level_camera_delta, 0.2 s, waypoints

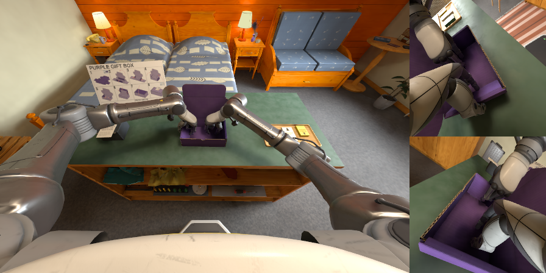R 43 610 492, 3 100 0, -99 3 11, 13, tips 15 30 134, 16 72 136, 7 47 80, -11 43 71. L -107 591 478, -34 94 -3, -94 -34 -8, 22, tips 14 -25 134, 16 -78 135, 7 -47 76, -11 -44 67. Base. Head 0 52. Camera 630, 0 80 61, 100 0 0

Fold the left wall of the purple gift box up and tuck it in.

R501512500499500498510t500500500i497520502m500500500r500500500 L498502503500500500478t502480495i501518496m500500499r500500500 B500500500
